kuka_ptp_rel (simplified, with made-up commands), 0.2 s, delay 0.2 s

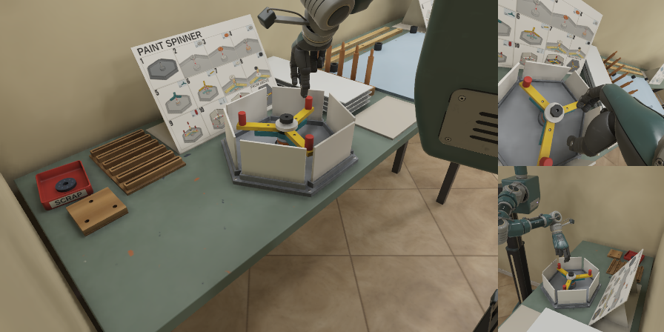R joints 63 73 -81 137 39 -100 115, 401 -281 199, 0 1 -100, 62 -79 -1, 52, tips 15 14 124, 24 80 125, 6 81 125, -10 40 66, -22 39 59. Torso joints 859. Base. Camera 70 386 529, 47 -64 -60, -82 -56 -5

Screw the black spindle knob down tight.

END
